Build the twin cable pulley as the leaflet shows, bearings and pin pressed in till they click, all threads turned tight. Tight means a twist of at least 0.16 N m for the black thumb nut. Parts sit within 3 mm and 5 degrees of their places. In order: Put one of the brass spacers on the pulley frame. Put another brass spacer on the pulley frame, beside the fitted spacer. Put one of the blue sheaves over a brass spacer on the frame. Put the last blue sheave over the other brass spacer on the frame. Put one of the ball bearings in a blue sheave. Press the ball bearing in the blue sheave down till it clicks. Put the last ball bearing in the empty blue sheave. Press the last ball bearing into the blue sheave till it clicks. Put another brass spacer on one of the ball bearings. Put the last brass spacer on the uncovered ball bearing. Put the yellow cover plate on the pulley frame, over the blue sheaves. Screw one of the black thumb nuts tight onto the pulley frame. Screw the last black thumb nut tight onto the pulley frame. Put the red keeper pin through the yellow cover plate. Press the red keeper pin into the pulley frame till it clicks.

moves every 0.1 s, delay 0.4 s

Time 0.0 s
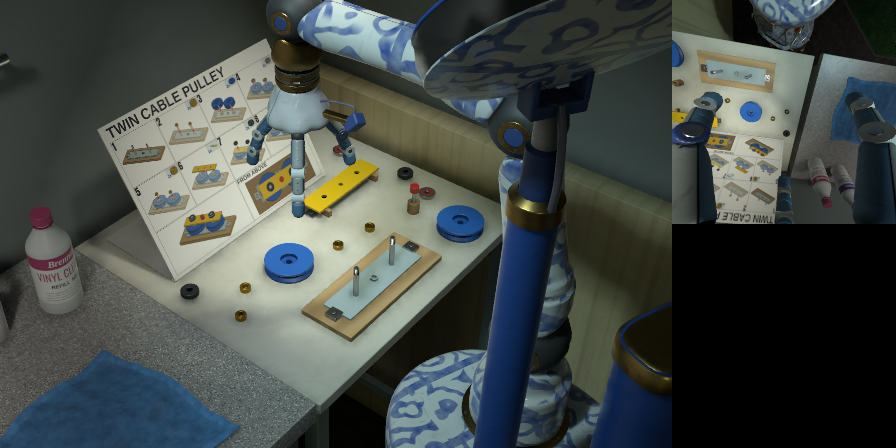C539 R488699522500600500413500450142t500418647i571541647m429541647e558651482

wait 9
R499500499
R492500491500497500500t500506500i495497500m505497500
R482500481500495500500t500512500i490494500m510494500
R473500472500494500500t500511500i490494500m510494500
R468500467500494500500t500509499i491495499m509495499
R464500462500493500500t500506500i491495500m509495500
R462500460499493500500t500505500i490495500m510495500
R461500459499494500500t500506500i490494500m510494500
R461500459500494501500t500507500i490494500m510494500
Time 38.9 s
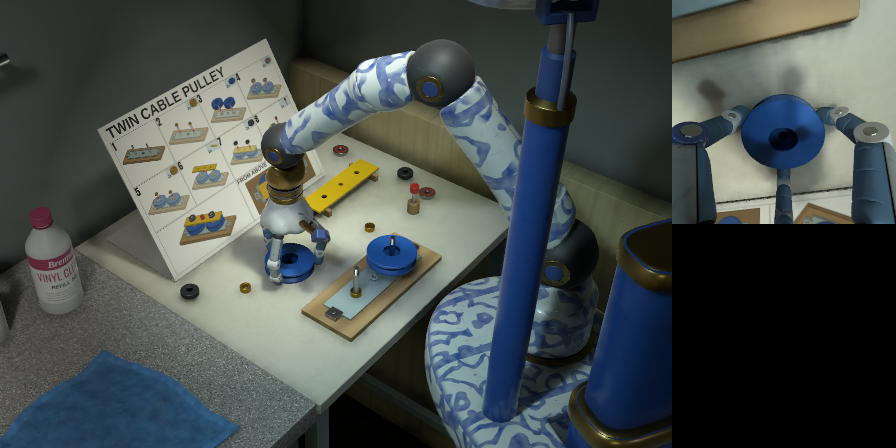C539 R480780567500600500401500483082t500447647i542524646m459523646e539669540

R499495498t500512499i483491497m516492497
R496486494500499500500i482491497m518491497
R496475486500498500500t500513499i481489496m519490496
R500467477500498500500
R510464472500498500500t500515498i479488495m521489495
R524465471500498500500t500516498i478488494m522488494
R536470473500497500500t500517498i476487494m523488494
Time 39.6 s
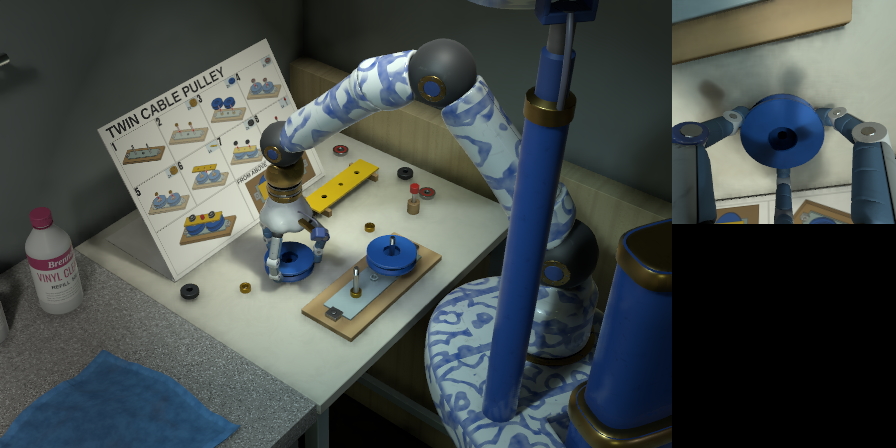C539 R479779566500600500401500483078t500449646i540523646m461522646e539668539

R544477476500497499500
R545484480499497499500
R542491484499497499500
R534498489
R523504494500498499500
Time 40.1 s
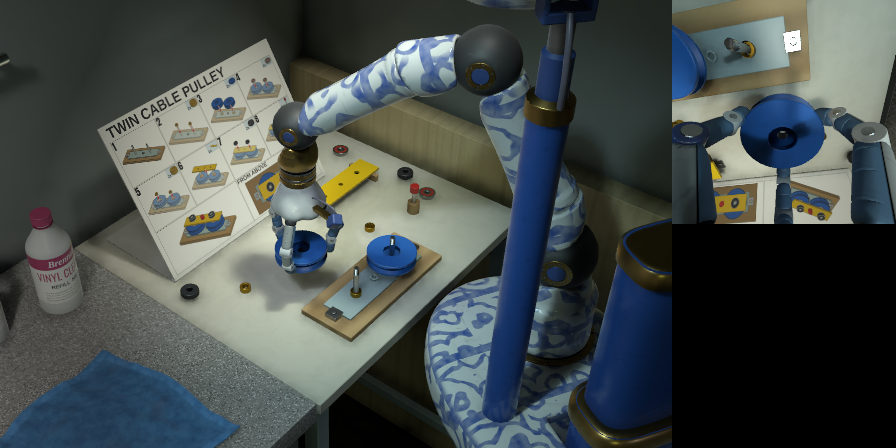C539 R488760552499600500402499478078t500450646i540522646m461522646e555657530

R513505497
R506503499
hold
hold
hold
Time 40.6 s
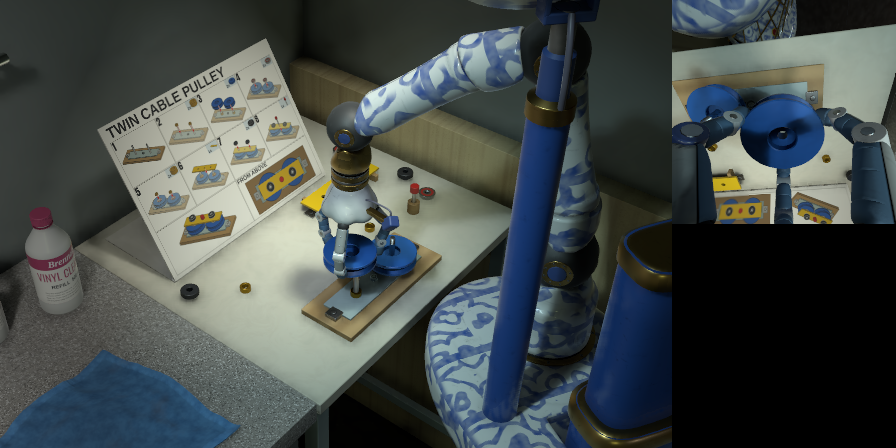C539 R506756544499600500403499474077t500450646i540522646m461522646e574651524

R500500500
R500501500
R501503500
R501503500
R501503500
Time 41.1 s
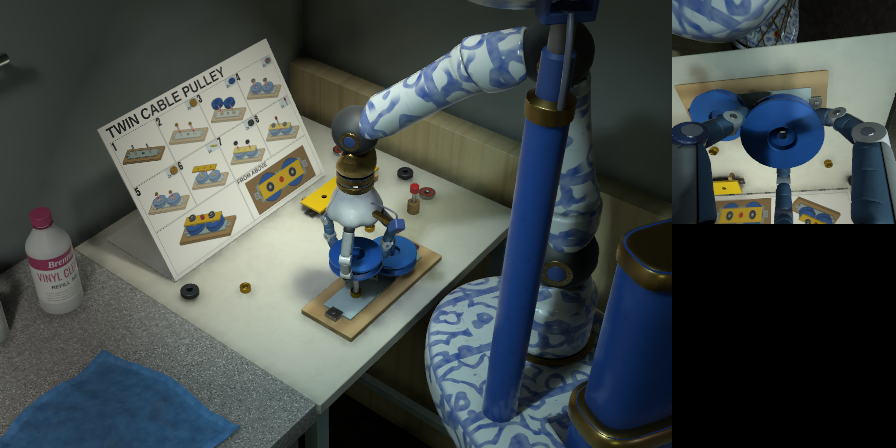C539 R509758544500600500404500473077t500450646i539522646m461522646e574651524

R500503500
R500503500
R500502500
R500502500
R500502500
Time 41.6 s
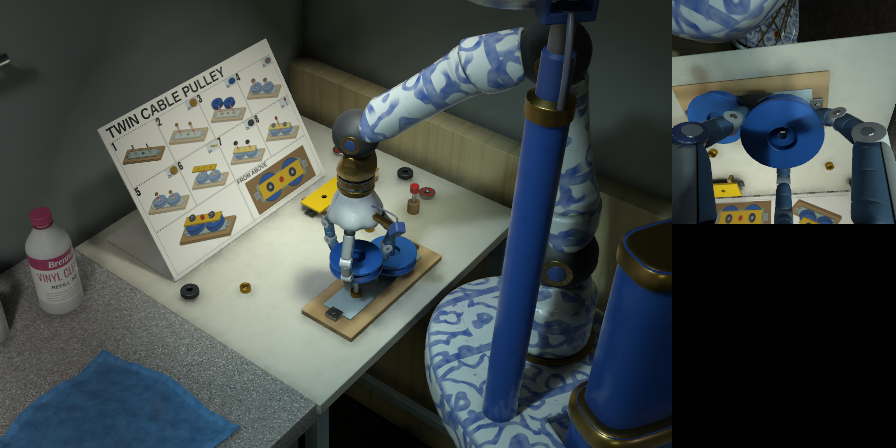C539 R509759544500600500404500473077t500450646i539522646m461522646e574651524

R500502500
R500503500
R500503500
hold
hold
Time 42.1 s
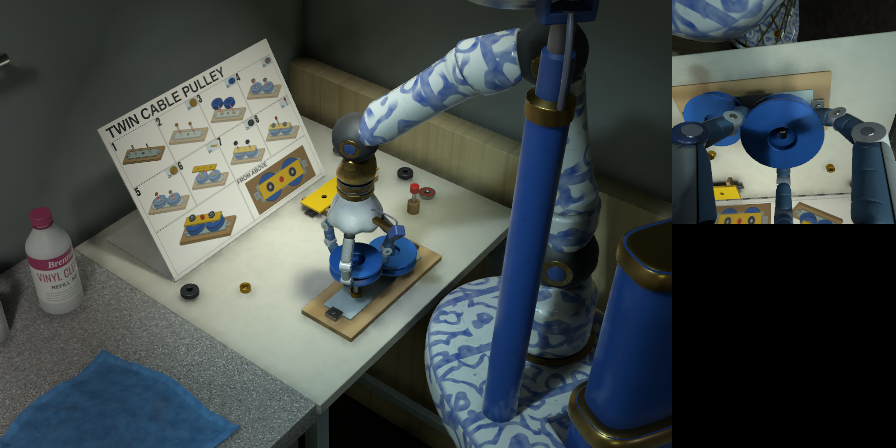C539 R509761544500600500404500473077t500450646i539522646m461522646e573652524

hold
R501505500
R501512500
R500517500i477486494
R500518500
R500516500
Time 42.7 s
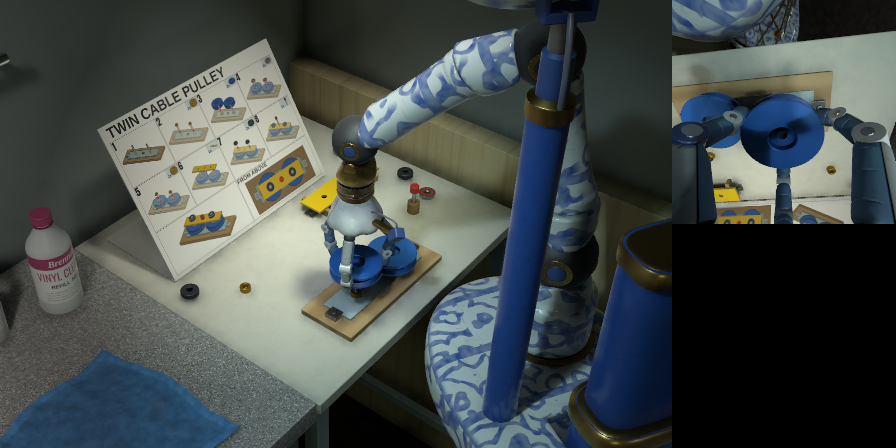C539 R509762544500600500404500473077t500450646i539522646m461522646e572652525

R501514500
R500509500
R500505500
R500502500
hold
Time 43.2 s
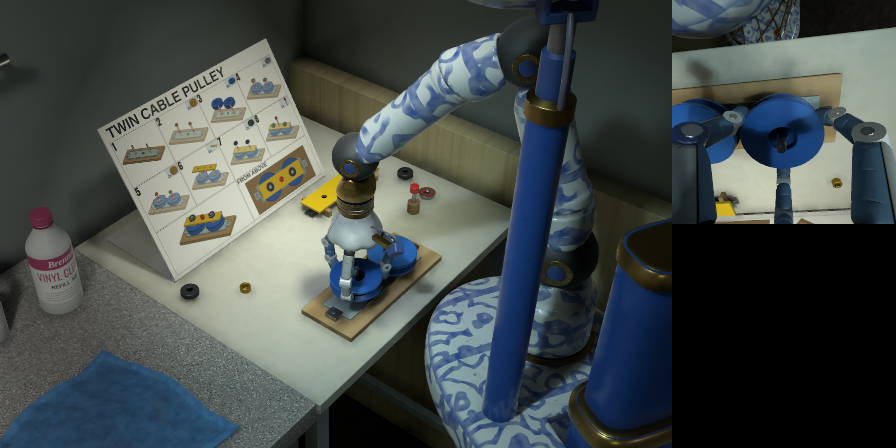C539 R509770544500600500404500473077t500450646i540522646m461522646e566653527

hold
Rt500509499i488493498m512493498
Rt500501500i500500501m500500501
R500499500t500499500i501500500m499500500
Rt500499500i501501500m499501500
Rt500498500i501501500m499501500
Rt500498500i502501500m498501500
Rt500492500i509505500m490506500
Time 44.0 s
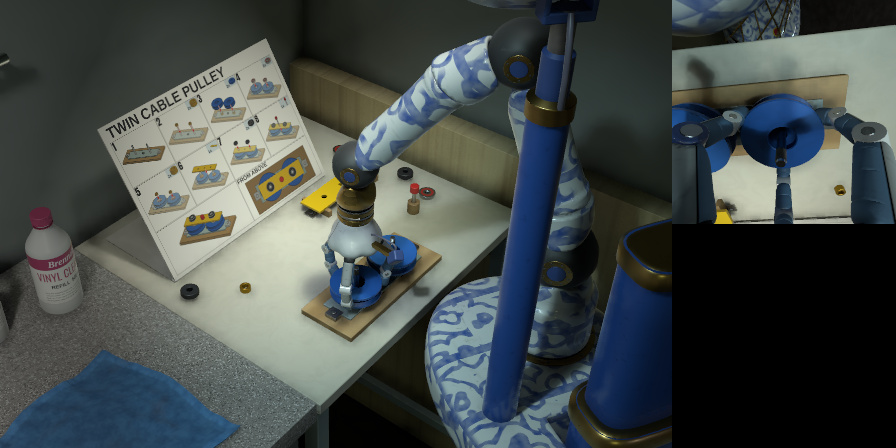C539 R509773544500600500404500473078t500449646i540522646m461522646e564654527

R500498500t500491500i511507499m487508499
R500492500t500495500i507505499m491506499
R501486500t500501500i503502500m497502500
R501484500t500502500
R500485500
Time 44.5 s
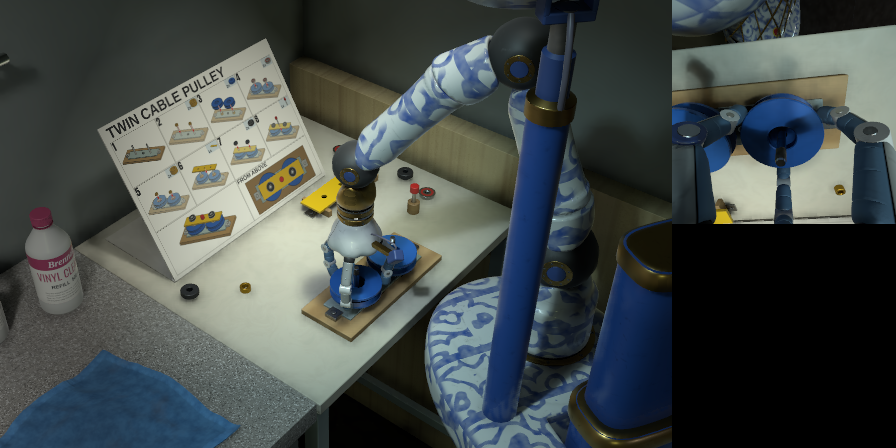C539 R509773544500600500404500473088t500444646i544525647m456524647e564654527

R500491500i499500500m501500500
hold
hold
hold
R503491507500503500500t500505500i495497500m504497500
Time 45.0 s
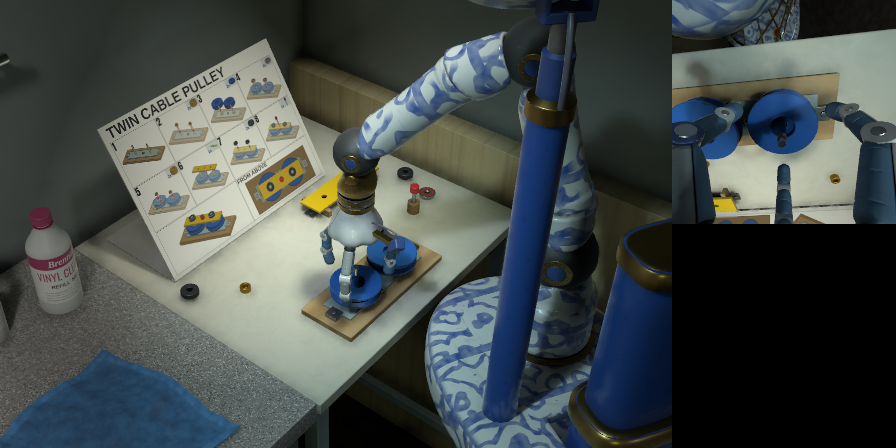C539 R509767544500600500404500473103t500441646i552530647m448530647e569652526

R507481514500507500500t500511500i491494500m509495500
R510474523500509500500t500511500i490494500m510494500
R510471532500509500500t500508500i490494498m510494499
R509471541500510500500t500505500i490494493m510494494
R508474546500511500500t500506497i490494490m510494490
R507478550500512500500t500510493i490494489m511494488
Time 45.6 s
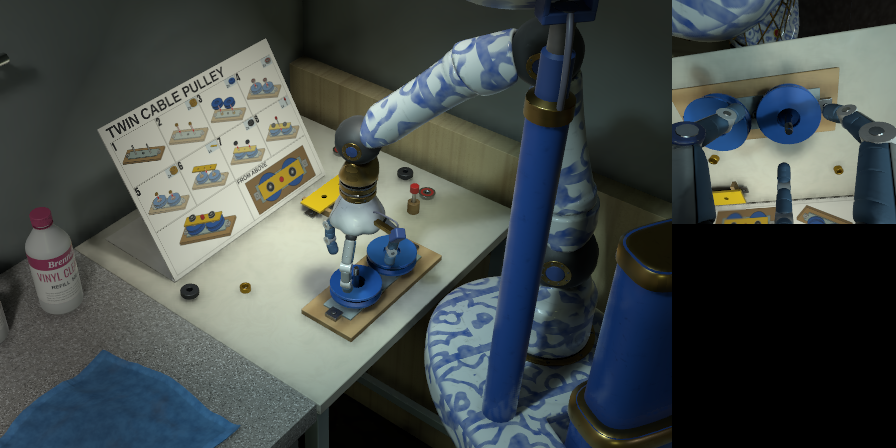C539 R510762547500600500402500478093t500446647i547527647m452527647e573652525

R507483552501513499500t500511489i496498494m504498494
R508489554501513499500t500510490i498499498m502499498
R509495554501513500500t500507498i496498499m503498499
R512502554501514500500t500496503i498499498m501499498
R515509551501514500500t500498500m501499498e480509522
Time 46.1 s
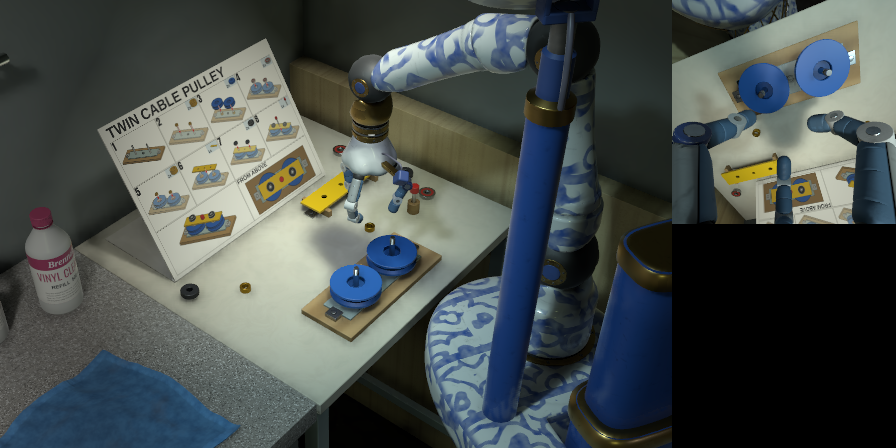C539 R515749566499600500400499495062t500457645i532518639m468519639e576651527

R518518548501513500500t500501495
R521525543501513500500t500505497i496498497m504498498
R525531537501513500500t500499500i501500500m500500499
R527536530501513500500t500500499i501500500m501500499
R529541523501512500500i502501501m498501500
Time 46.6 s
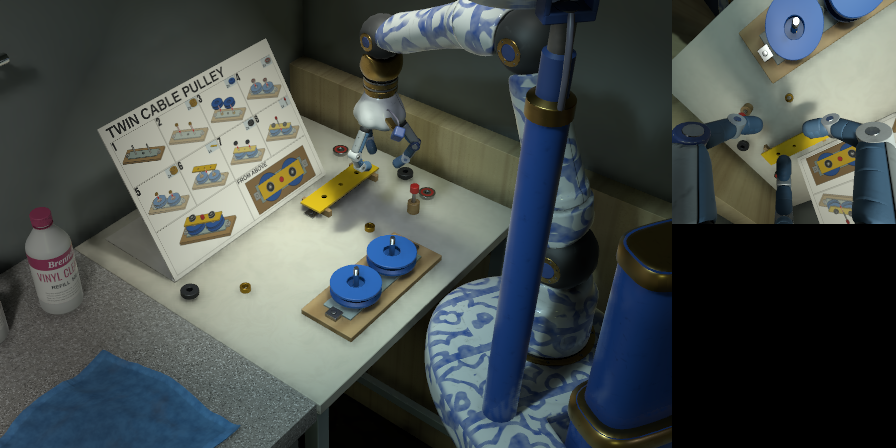C539 R521746598500600499403500523048t500465638i526515633m473516633e567655538

R530542518501511500500i501501501
R527538512501511500500
R523533506501510500500
R518525503501509500500
R512516502500508500500
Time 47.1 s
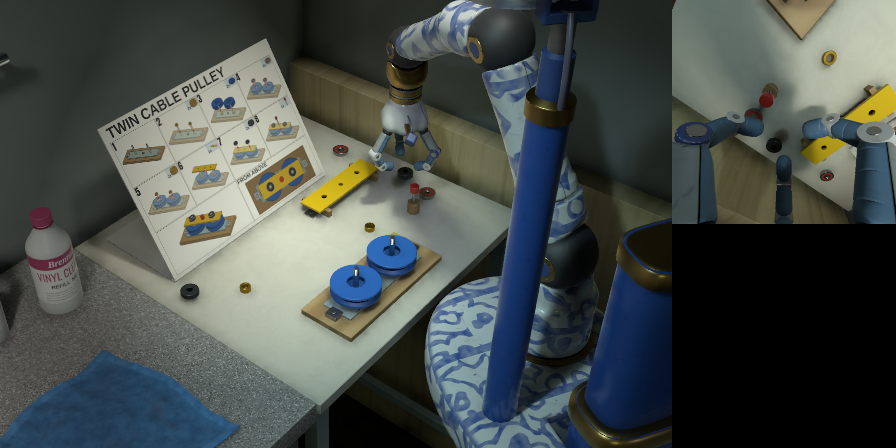C539 R533761616500600500410500544046t500467634i526515632m474515632e560661552

R506508501500505500500
hold
hold
hold
hold
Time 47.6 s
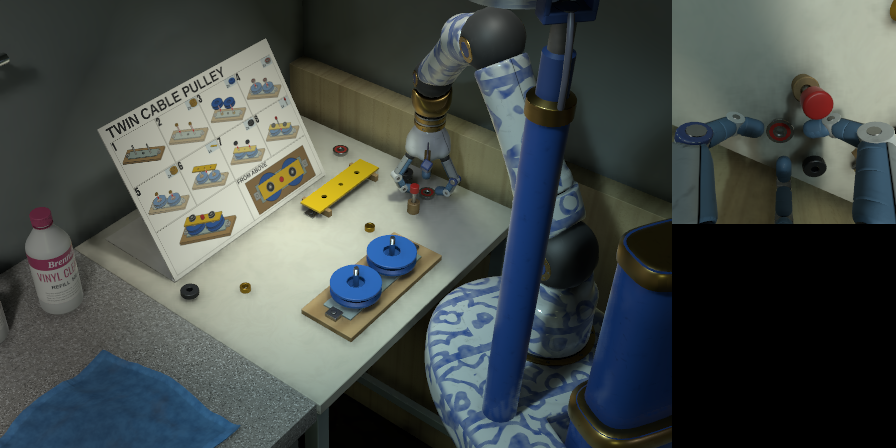C539 R545780621500600500421500561047t500468633i527516633m473516632e559666560

hold
R500502500
R501504499
R501504499
R501504500
R501505500
R500505500
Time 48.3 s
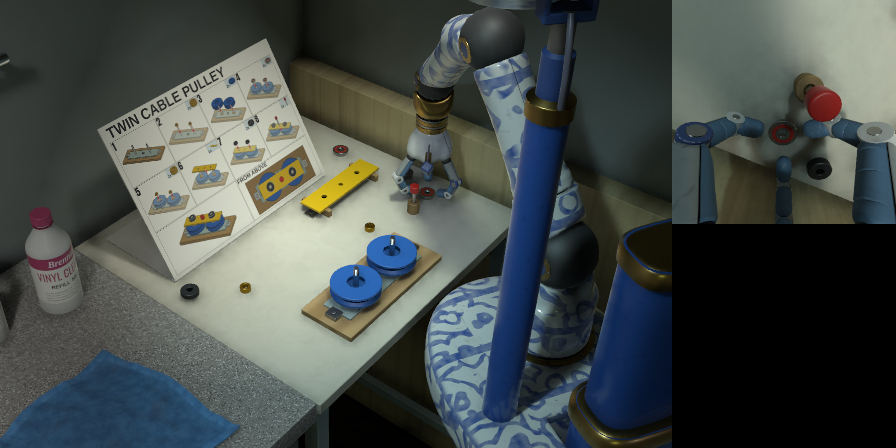C539 R546781621500600500422500562047t500468633i527516633m473516632e559666560

R500503500
R500503500
R500503500
R500503500
R500500500
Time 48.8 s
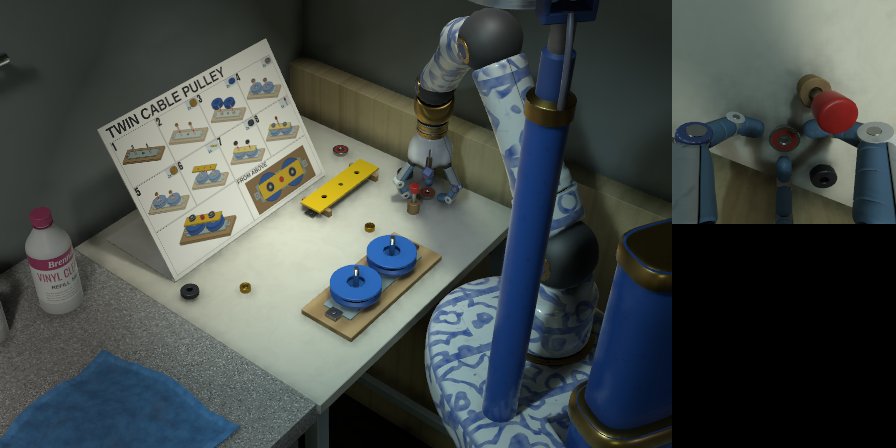C539 R546784621500600500422500562047t500468633i527516633m473516632e558667562

hold
hold
hold
Ri501500501
hold
Rt500504500i497498500m503498501
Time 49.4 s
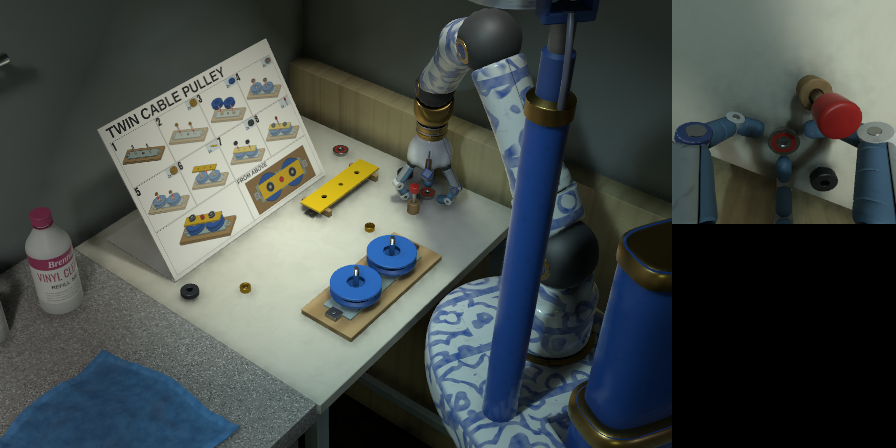C539 R546784621500600500422500562047t500468633i527516632m473516632e558667562

R500502500t500509500i491495500m508495501
R500503500t500511500i490494500m510494500
Rt500505500i492495500m509495500
Rt500500501i500500501m501500500
Rt500500499i497498498m503499498
Rt500504497i493496496m507497496
Rt500507496i490494494m510494494
hold
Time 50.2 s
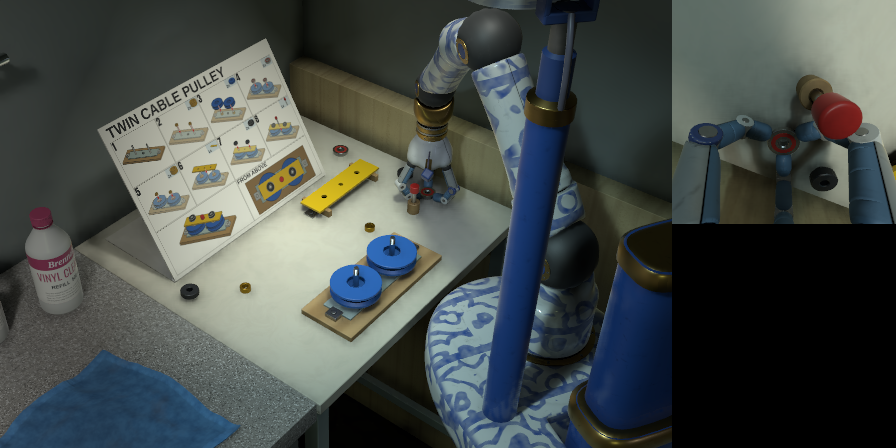C539 R546784621500600500422500562030t500477633i519511633m480511633e558667562

Rt500507498i491495496m508495496
R500500500
R499492501i492495496
R497481502t500506497
R492468502
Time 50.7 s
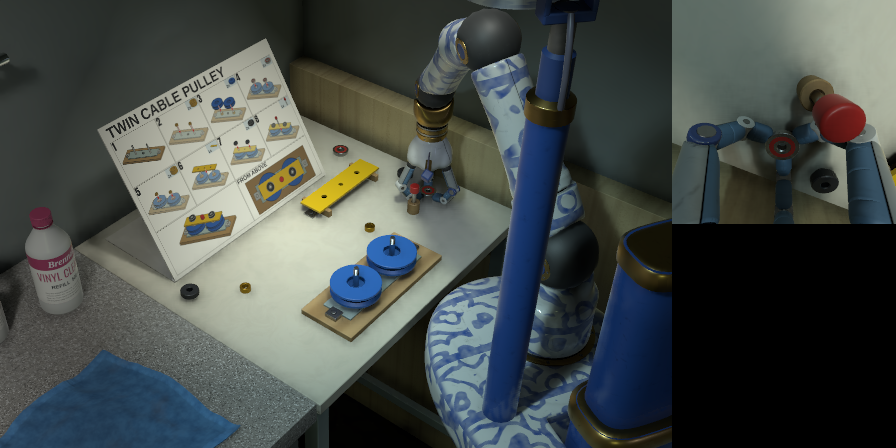C539 R546785621500600500422500562024t500478631i517509631m483510631e558668562

R487458502
R484453495
R482452486
R481458474
R481467464
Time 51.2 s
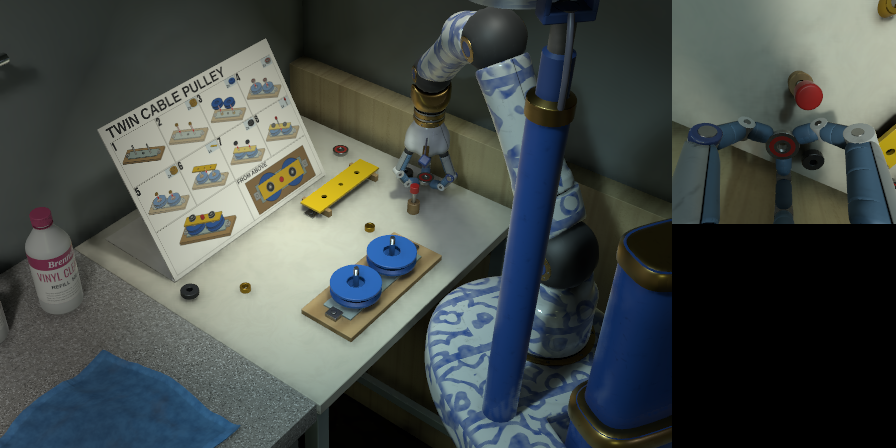C539 R545777622500600500422500562024t500479632i516509631m483510631e559665559

R482477455
R484487450
R486496448
R488503446
R490509445
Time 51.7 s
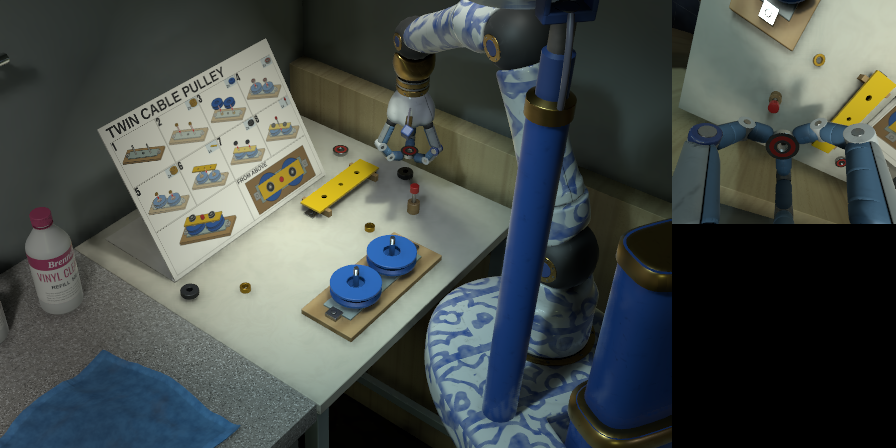C539 R535754611500600501422499562024t500479632i516509631m483510631e565657544

R491514447
R492517454
R494518462i492494495m508494495
R497518474
R499516485
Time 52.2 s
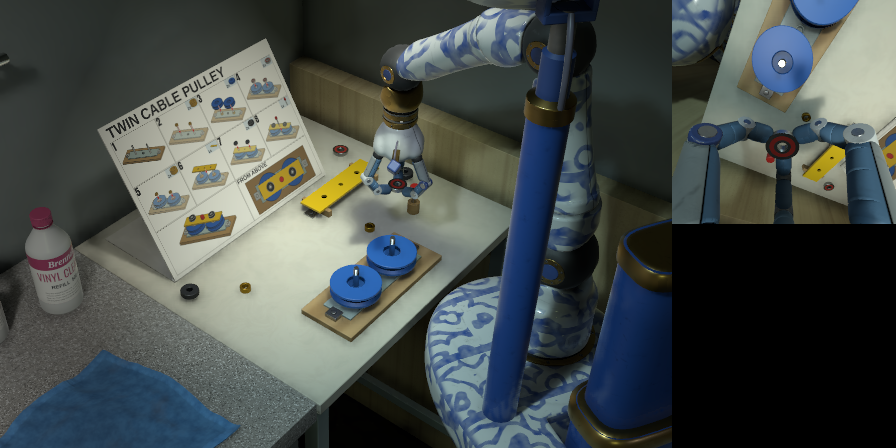C539 R528753580500600501422499562024t500479632i516509631m483510631e576651530

R499510493
hold
hold
hold
hold
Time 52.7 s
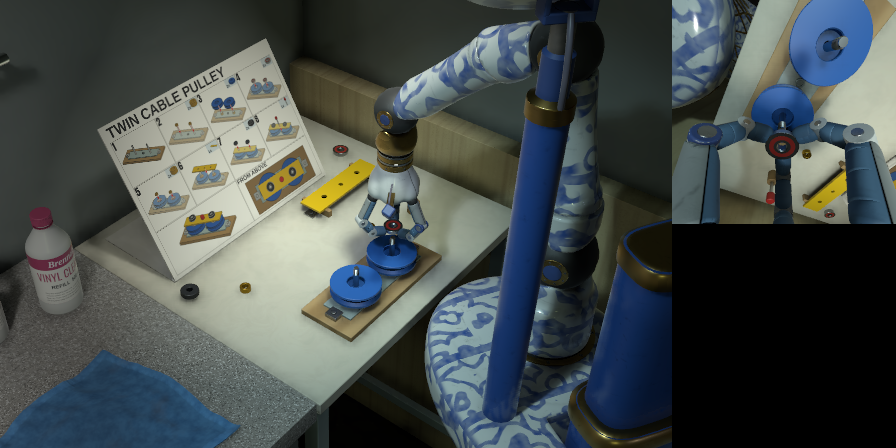C539 R525762565500600501422500562024t500478632i516509631m482509631e578651526

R501502500
R501503500
R501503500
R500503500
R500503500
R500503500
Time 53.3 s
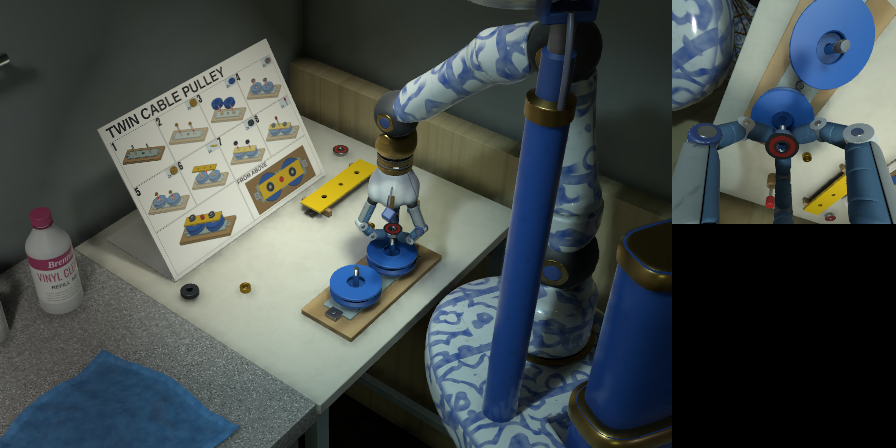C539 R525764565500600500422500562024t500478632i516509631m482509631e577651527

R500503500
R500503500
R500502500t500507496i493494495
R500502500
R500503500
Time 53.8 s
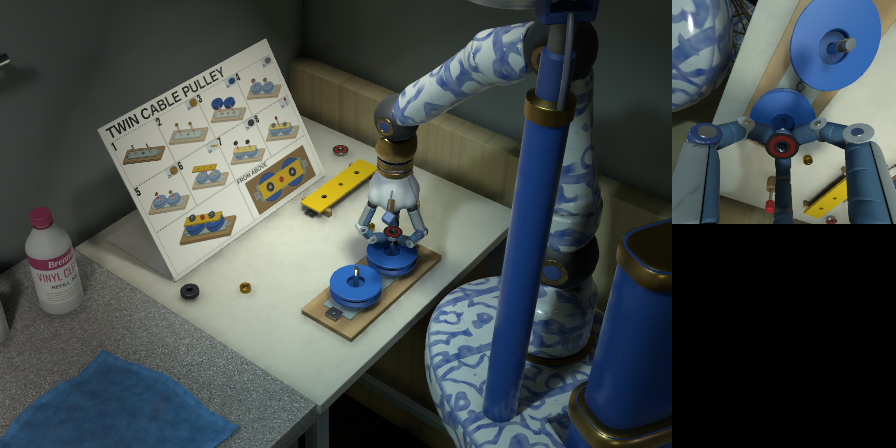C539 R525765565500600500422500562024t500478632i516509631m482509631e576651527

R500504500
R501505500
R501505500m507494496
R500504500
R500504500
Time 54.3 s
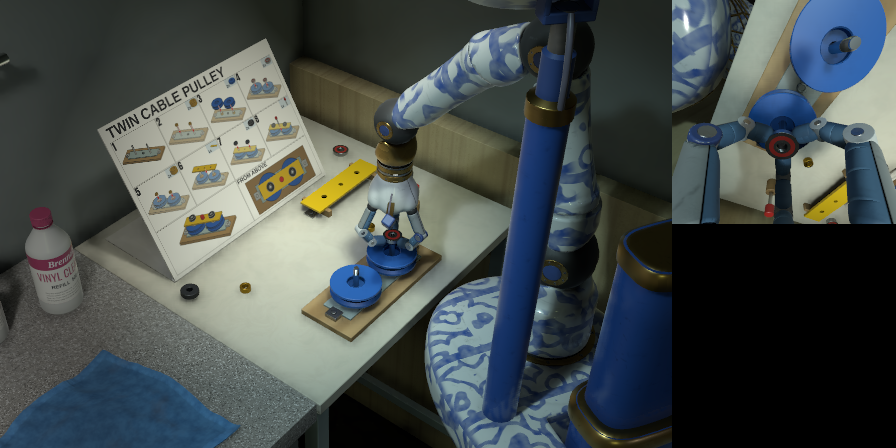C539 R525767565500600500422500562024t500478632i516509631m483509631e575651528

R500505500
R500504500
R500504500
R500504500
hold
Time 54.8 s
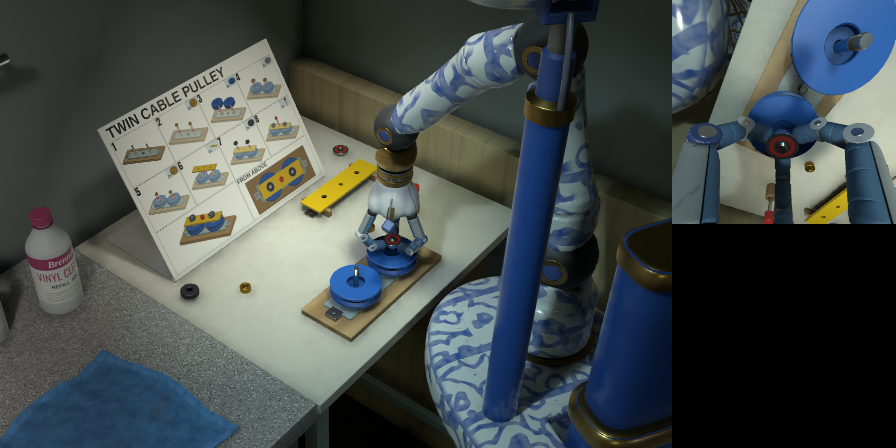C539 R526770565500600500422500562024t500478632i516509631m482509631e573652528

hold
hold
R500498500t500504498i496496498m505496498
R500497500t500501500i499499500m501499500
R500497500t500499500i501500500m499500500
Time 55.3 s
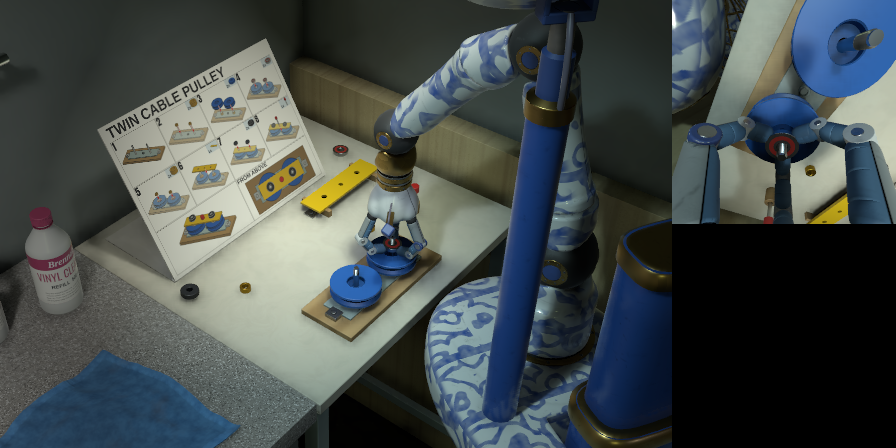C539 R525772565500600500422500562024t500478632i516509631m482509631e572652529

R500497500t500499499i501501499m499501499
Rt500498499i502501499m498501499
Rt500498500i502501500
Rt500494500i506504500m495503500
Rt500495501i506504501m495504501
Rt500497501
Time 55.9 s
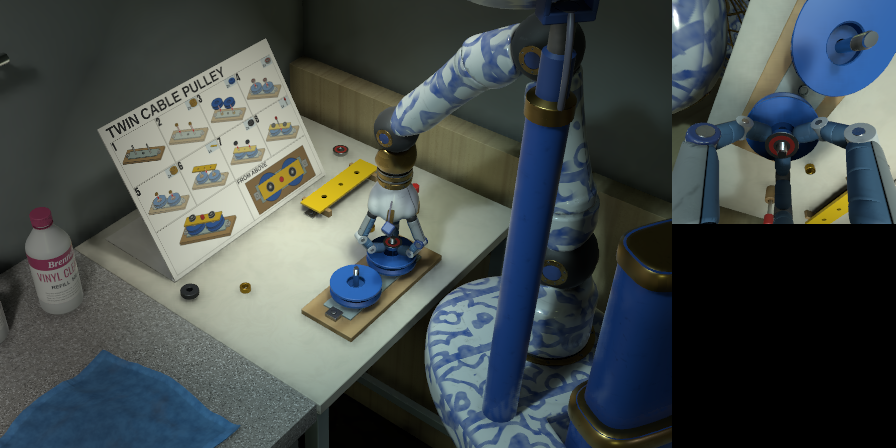C539 R525771565500600500422500562027t500477632i517509632m481509632e572652529

Ri497498501m504499501
Rt500506500i496498500m504498500
Rt500508500i496498500m504498500
Rt500506500i496498500m505498500
Rt500503500i496498500m504498500
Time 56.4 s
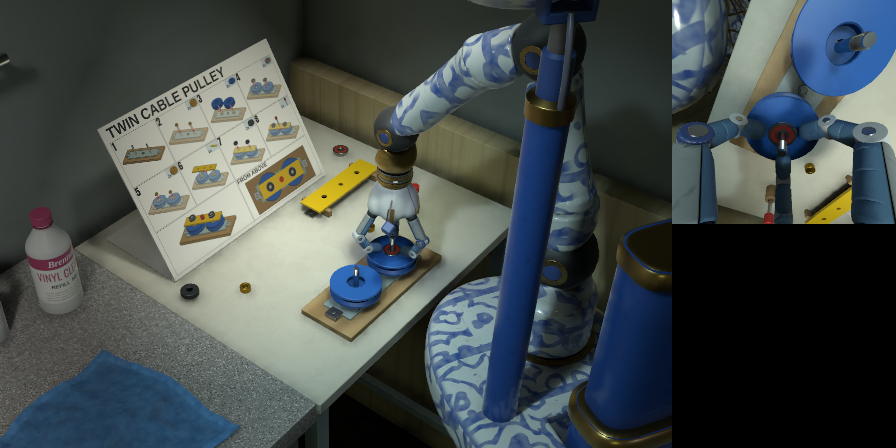C539 R525770565500600500422500562039t500471632i523513632m476513632e573652529

Rt500503500
Rt500501500i499500500m501500500
Rt500501498i497498498m504498498
Rt500502500i499500500m501500500
Rt500502499i497498498m503498498
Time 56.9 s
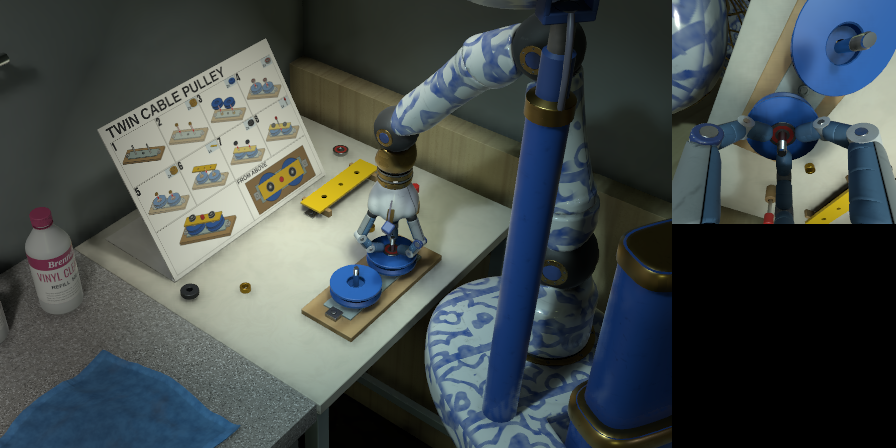C539 R525770565500600500422500562027t500478633i518510632m482510633e573652529

Rt500500501i501500501m499500501
Rt500500501
hold
hold
hold
R500502500
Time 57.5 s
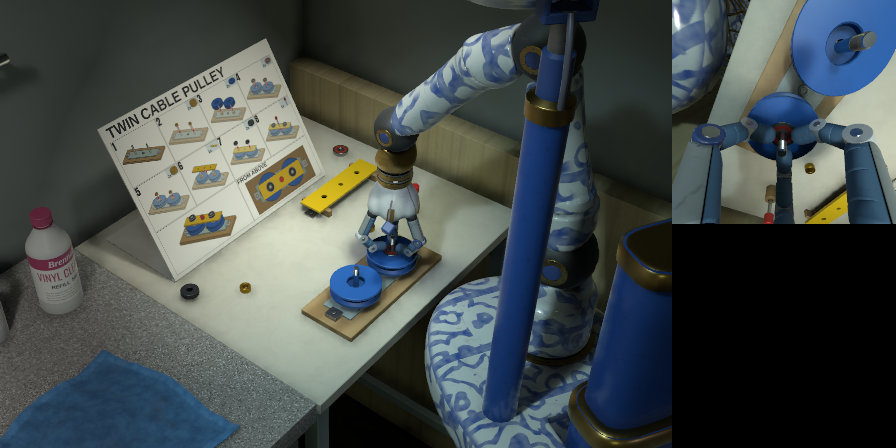C539 R525770565500600500422500562020t500481632i515509631m485509631e573652529

R500504500
R500505500
R501505500
R501506500
R500507500
R500509500m499500501
R500511500i501501502
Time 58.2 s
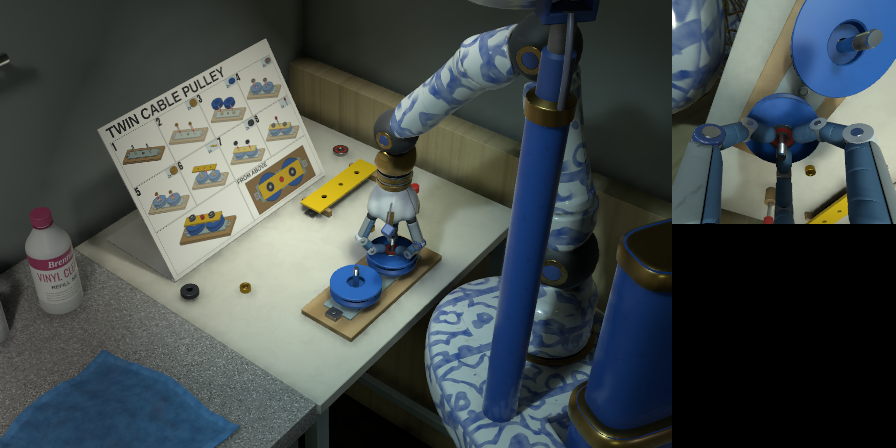C539 R525772565500600500422500562021t500481632i516509632m484509632e572652529

R500513500t500502500i497499499m503498499
R500500501t500505498i493496497m507496497
Rt500507498i490494496m510494496
hold
Rt500505499i494497498m505497498
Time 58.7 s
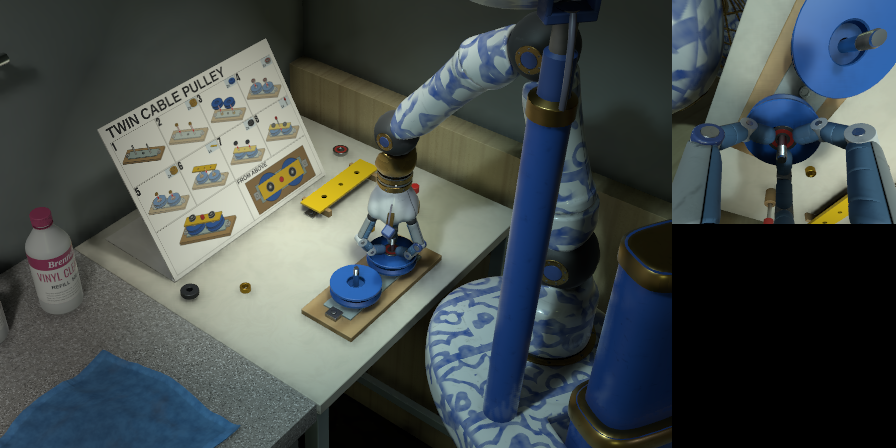C539 R525772565500600500422499562022t500481631i517509631m484510630e571652530

Rt500505499m505497498
Ri496498498
Rt500503499i497498499m503498499
R500499500t500500499i499499499m501499499
Rt500499499i501500499m499500499
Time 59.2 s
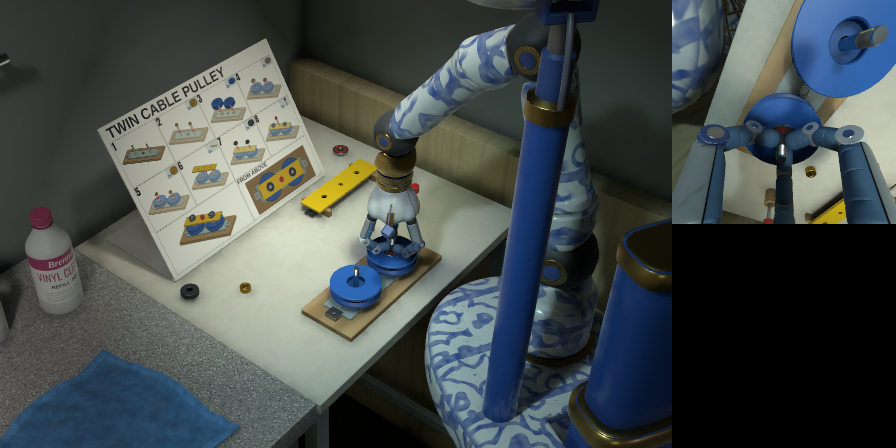C539 R525772565500600500422500562006t500487629i509505628m491505628e571652530

R500499500t500498499i502501499m498501499
R500496500t500498499m498501499
R500486500t500497500i502501500m498501500
R500476502t500493502i508504502m493504502
R501466508t500487503i514508503m487507503
R504460515t500487502i514508503m486508503
R509458522t500491501i510506502m489506502
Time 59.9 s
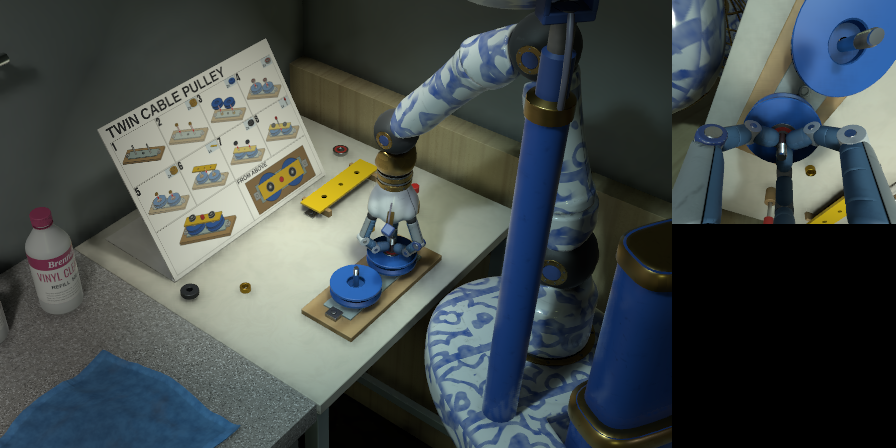C539 R525772565500600500422500562009t500485629i510506628m490506628e572652529

R515459528t500496501i506503502m494503502
R522464532t500498501i503502501
R526470535
R528479539
R526489543
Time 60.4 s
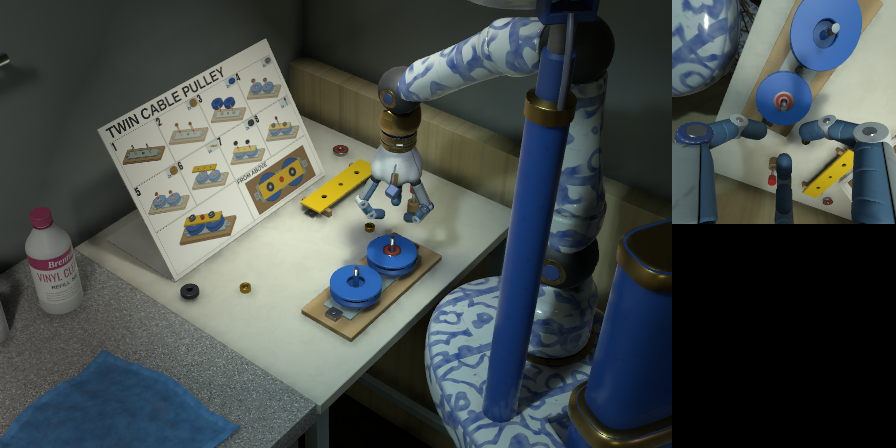C539 R527753571499600500422499562041t500470632i524514631m476514631e582650525

R520500547
R512509550
R502517550
R493522548
R486525545501499500500
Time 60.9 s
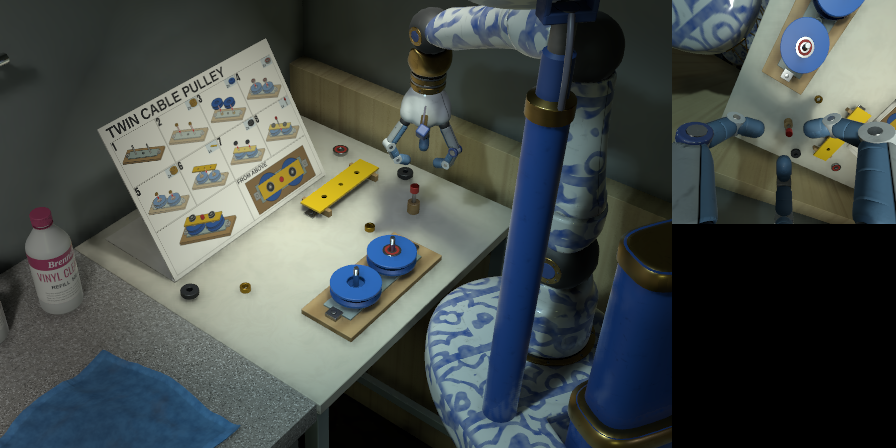C539 R539739588499600500422500562047t500468633i527516632m473515633e583650527

R481527543
R477528541501498500500e468525536
R473528538
R470528536502498501500
R469528535501497501500
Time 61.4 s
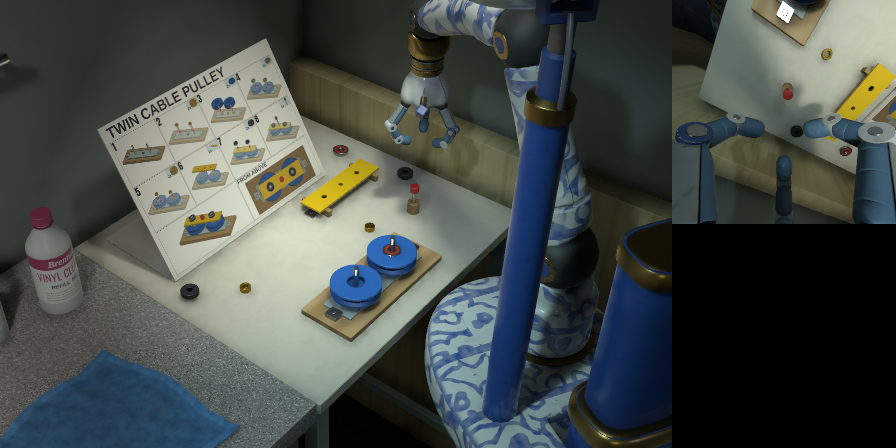C539 R540747616500600499421501562047t500468633i527516632m473515633e567657545

R468528534
R465528533501498501500
R464527532502498501500
R465527530501497501500
R468524527501498501500
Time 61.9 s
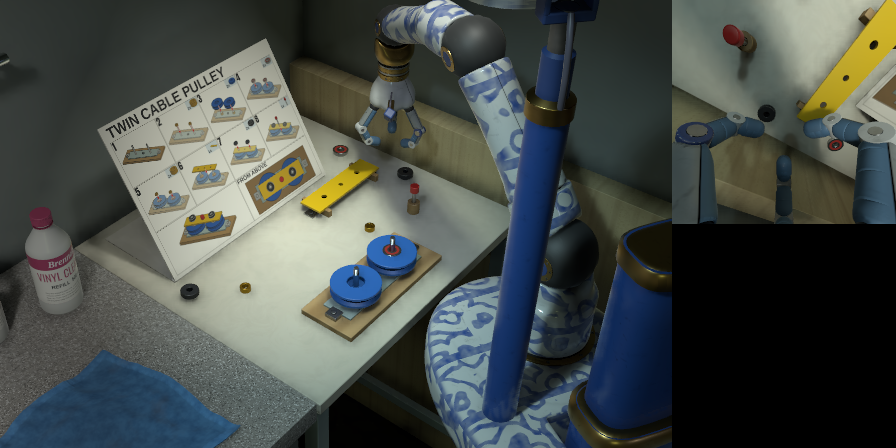C539 R526762637500600499419501558047t500468633i527516632m473515633e552673565

R472520522501498501500
R479514515
R486510509501499501500
R493505504
hold
